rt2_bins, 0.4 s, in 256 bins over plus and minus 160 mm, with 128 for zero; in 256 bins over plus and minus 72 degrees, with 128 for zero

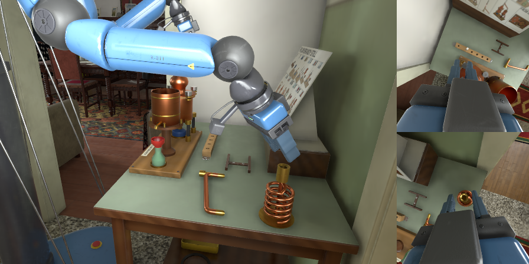R 682 -319 957, 57 15 -81, 25 -97 0, 42. L 526 214 1100, 42 0 -91, 0 -100 0, 17. Base. Camera 473 -802 1176, 6 93 -35, 100 -6 2

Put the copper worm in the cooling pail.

0 128 129 104 128 128 128 141 128 128 128 128 128 128 208 128 128 128
